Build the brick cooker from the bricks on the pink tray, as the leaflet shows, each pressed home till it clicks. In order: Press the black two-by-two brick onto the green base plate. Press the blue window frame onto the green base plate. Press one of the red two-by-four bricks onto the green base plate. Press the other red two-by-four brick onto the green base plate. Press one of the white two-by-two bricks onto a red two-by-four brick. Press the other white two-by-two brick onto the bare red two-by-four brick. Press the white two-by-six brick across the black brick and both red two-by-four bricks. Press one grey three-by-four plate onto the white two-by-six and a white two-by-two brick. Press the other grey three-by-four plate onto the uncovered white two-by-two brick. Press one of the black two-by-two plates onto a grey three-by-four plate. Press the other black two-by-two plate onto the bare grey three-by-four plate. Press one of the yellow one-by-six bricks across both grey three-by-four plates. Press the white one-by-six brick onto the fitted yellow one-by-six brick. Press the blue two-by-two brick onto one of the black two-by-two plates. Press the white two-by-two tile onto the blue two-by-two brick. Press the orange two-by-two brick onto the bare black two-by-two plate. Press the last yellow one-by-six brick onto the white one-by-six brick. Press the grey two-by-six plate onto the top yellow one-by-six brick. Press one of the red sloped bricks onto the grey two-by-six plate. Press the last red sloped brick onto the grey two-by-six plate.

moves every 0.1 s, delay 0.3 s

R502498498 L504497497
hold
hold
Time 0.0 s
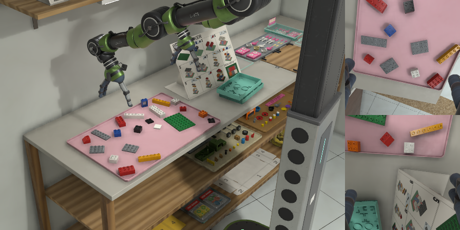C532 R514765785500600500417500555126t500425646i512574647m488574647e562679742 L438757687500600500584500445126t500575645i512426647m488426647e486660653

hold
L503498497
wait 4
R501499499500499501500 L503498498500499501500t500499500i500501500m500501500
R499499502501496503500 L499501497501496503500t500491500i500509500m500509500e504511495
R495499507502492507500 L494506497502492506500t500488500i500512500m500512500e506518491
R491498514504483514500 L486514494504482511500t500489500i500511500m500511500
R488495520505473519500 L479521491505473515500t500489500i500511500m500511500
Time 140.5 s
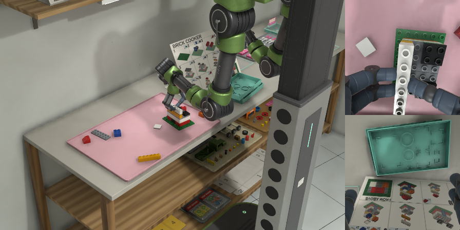C532 R582763823500600500439500420126t500425646i512574647m488574647e612743742 L500796732494600497578507562010t500514628i512487630m488487630e541744653

L500516498
L500516497t500488493i500509496m500509496
hold
L500513497
hold
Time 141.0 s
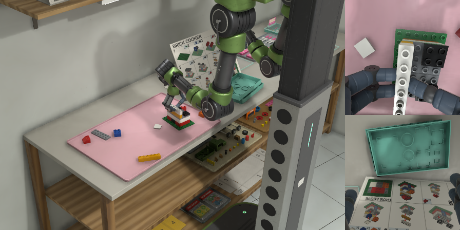C532 R582762823500600500439500420126t500425646i512574647m488574647e612743742 L500797732494600497578507562009t500513627i512487629m488487629e541744653

hold
hold
L499504497t500493497i500508497m500508497
L499499498t500498499i500503499m500503499
L499498498t500501500i500499500m500499500
L499498498t500502500i500498500m500498500
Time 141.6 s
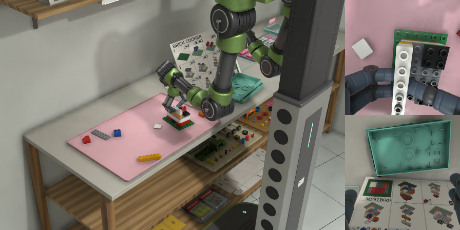C532 R582763823500600500439500420126t500425646i512574647m488574647e612743742 L501799732493600497578507562009t500512624i512485629m488485629e542744653

L499497498t500502500i500497500m500497500
L500494498
L501487499502500501500
L500479499503501502500
L495467496507506504500
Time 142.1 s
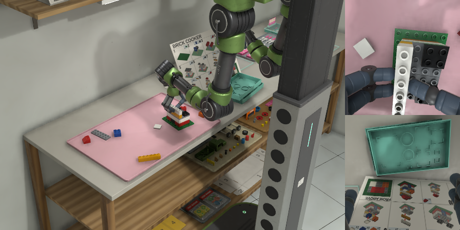C532 R582763823500600500439500420126t500425646i512574647m488574647e612743742 L500798732494600496578507562015t500515625i512483629m488483629e541744653

L487460493510513507500t500505504i500499501m500498501
L473466486513522512500t500503504i500500501m500500501
L461479481513529516500t500505504i500499501m500499501
L453493478511534521500t500500501i500501500m500501500
L451501478508537524500t500500501i500500501m500501501
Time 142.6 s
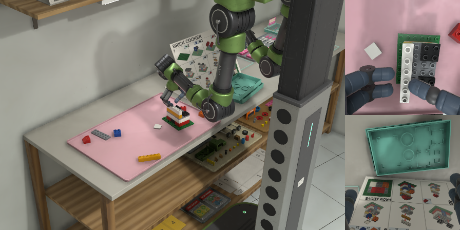C532 R582763823500600500439500420126t500425646i512574647m488574647e612743742 L498788731489599505582506557018t500517627i512482630m488481630e543745651

L452507478504538526500
L453510479500538528500
L455512480495538528500
L456513481490538528500
L456514481484539525500
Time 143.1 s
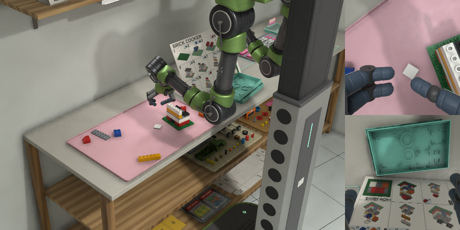C532 R582763823500600500439500420126t500425646i512574647m488574647e612743742 L479786723469591527595528517020t500519629i512482631m488482631e543745648

L456515482480539522500
L455516482475538516500
L455517483472538511500
L455517483470537504500
L456518484469537497500
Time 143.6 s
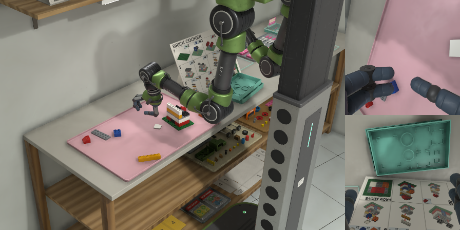C532 R582762823500600500439500420126t500425646i512574647m488574647e612743742 L461791716455583533575555464020t500519630i512481631m488482631e541745650

L457518485470534488500
L460518487471531480500
L466517489475527476500
L473515491479523476500
L482513493485517481500
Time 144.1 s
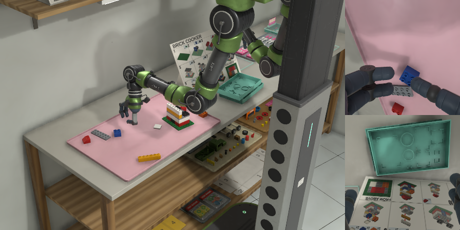C532 R582763823500600500439500420126t500425646i512574647m488574647e612743742 L444799709469593518544531416020t500519630i512482631m488482631e526741661

L490510495490512486500
L496506496
hold
hold
hold
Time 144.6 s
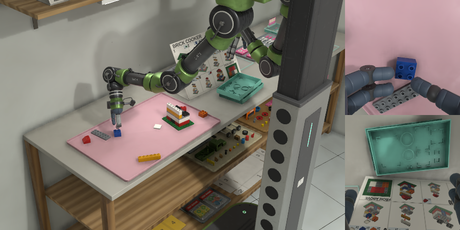C532 R582763823500600500439500420126t500425646i512574647m488574647e612743742 L435805706498600499524500403020t500519630i512482631m488482631e502727676

hold
hold
L501504499
L502508499500500499500
L502512499
L501512499
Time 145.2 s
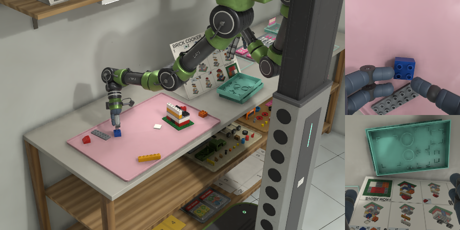C532 R582763823500600500439500420126t500425646i512574647m488574647e612743742 L435806706500600498522498402020t500519630i512482631m488482631e500724677

L501510499
L501508499
hold
hold
hold
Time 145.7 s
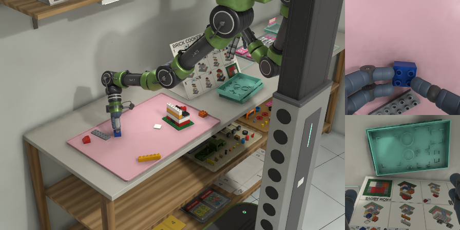C532 R582763823500600500439500420126t500425646i512574647m488574647e612743742 L435810706501600498522498402020t500519630i512482631m488482631e498722678

Lt500501500
Lt500495500i500506500m500505500
hold
Lm500506499
Lt500499500i500501499m500501499
Lt500496498i500503498m500503498
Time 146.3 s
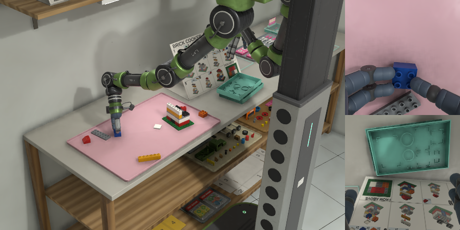C532 R582763823500600500439500420126t500425646i512574647m488574647e612743742 L435811706501600498522498402016t500517629i512484631m488484631e497722679

Lt500493496i500505497m500505497
Lt500491494i500507496m500507496
hold
hold
Lt500491495
Lm500507497
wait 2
L501491499501500502500
L502482500502502504500
L507468503504507507500
L515459506504514509500
L528459512503525508500
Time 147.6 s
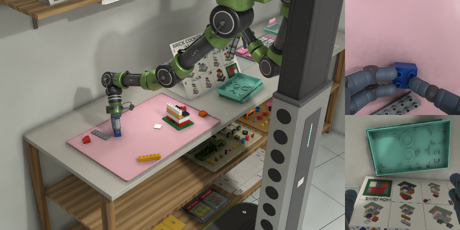C532 R582763823500600500439500420126t500425646i512574647m488574647e612743742 L435811706501600498522498402015t500516629i512485631m488485631e497722679

L538465517501536505500
L545473521499544503500
L546479523497548502500
L546482524496550501500
L545484523496551501500
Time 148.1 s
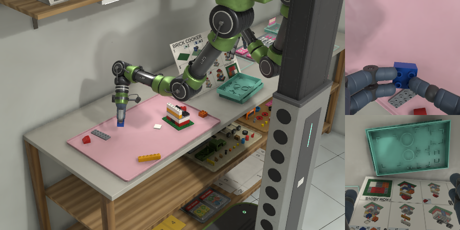C532 R582762823500600500439500420126t500425646i512574647m488574647e612743742 L441797709492600504500504400015t500516629i512485631m488485631e514734671

L544486523496552501500
L543487522496552501500
L543488522497552501500
L542489522497552501500
L542490522497552501500
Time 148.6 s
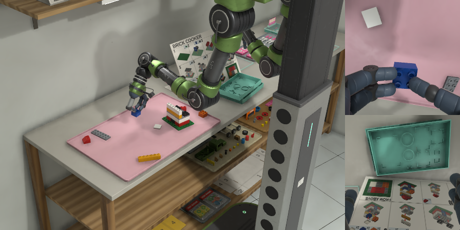C532 R582763823500600500439500420126t500425646i512574647m488574647e612743742 L459790719493600504438499421015t500516629i512485631m488485631e530741665

L543490522497551500500
L543491522497551500500
L544491522498551500500
L544492523498552501500
L545493523498551501500
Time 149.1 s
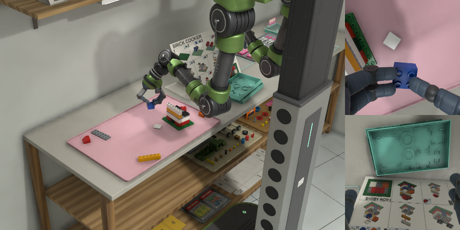C532 R582763823500600500439500420126t500425646i512574647m488574647e612743742 L475786728495600504402496480015t500516629i512485631m488485631e540744657

L546495524498551501500
L546499525498548500500
L539510520499540500500
L528523514499529499500
L516528507
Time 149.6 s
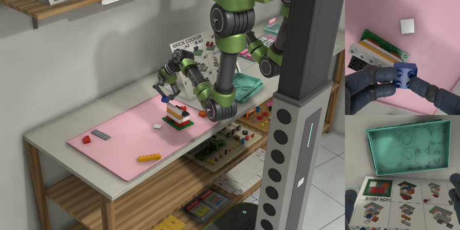C532 R582763823500600500439500420126t500425646i512574647m488574647e612743742 L492783738496600503412496547015t500516629i512485631m488485631e545745651

L508526503500508499500
L503517500
hold
hold
hold
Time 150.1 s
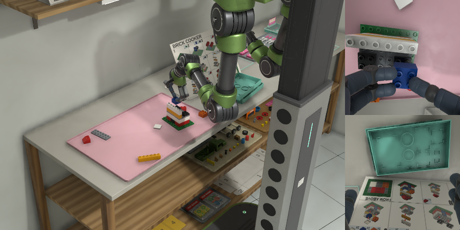C532 R582763823500600500439500420126t500425646i512574647m488574647e612743742 L503790744497600502436497577015t500516629i512485631m488485631e546745649

hold
L500503498
L500506498501500500500
L500508498
L500507498
L500505499
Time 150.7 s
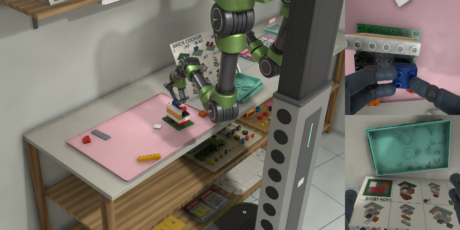C532 R582763823500600500439500420126t500425646i512574647m488574647e612743742 L503793744498600502437497578015t500516629i512485631m488485631e547745648

L499502500
L499501499
L499500498
L500500497
L502500497
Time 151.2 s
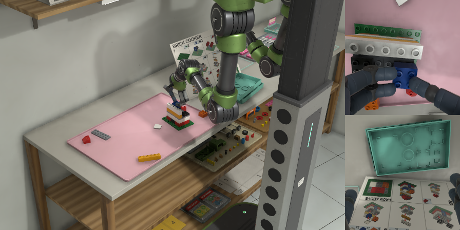C532 R582763823500600500439500420126t500425646i512574647m488574647e612743742 L503795743498600503437497578015t500517629i512485631m488485631e547745648

L503500499
L503500500
L501500500
L500501500
L499503499
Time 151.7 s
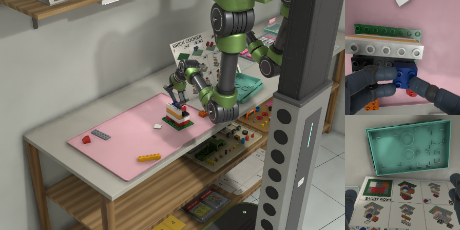C532 R582763823500600500439500420126t500425646i512574647m488574647e612743742 L503796743498600503437496578015t500517629i512485631m488485631e547745647

L499506499
L500508499
L500510498
L500511498t500490494i500506498
L500511498
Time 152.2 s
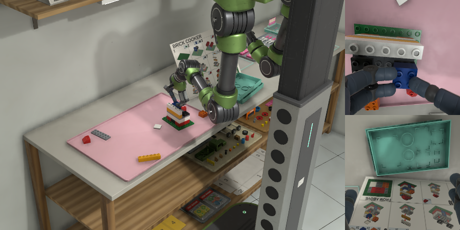C532 R582763823500600500439500420126t500425646i512574647m488574647e612743742 L503796743498600503437496578015t500517629i512485631m488485631e547745648

hold
Lt500492496i500508497
hold
hold
L500504498t500496498i500504499m500504499
